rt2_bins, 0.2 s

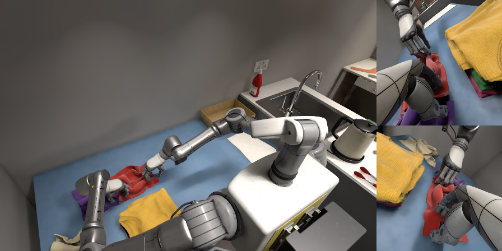R 584 172 50, 0 3 -100, 17 98 3, 40, tips 14 23 134, 25 79 135, 7 79 135, -11 80 132. L 565 376 29, 0 -1 -100, -18 98 -1, 44, tips 14 -21 134, 25 -81 136, 7 -81 136, -12 -81 131. Base. Camera -120 446 1081, 63 -42 -66, -52 -85 5

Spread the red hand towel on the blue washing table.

0 128 128 123 128 128 128 156 128 128 128 128 128 128 128 128 128 128 128 128 128 128 127 128 128 128 155 128 127 128 128 129 128 128 129 128 128 128 128 128 128 128
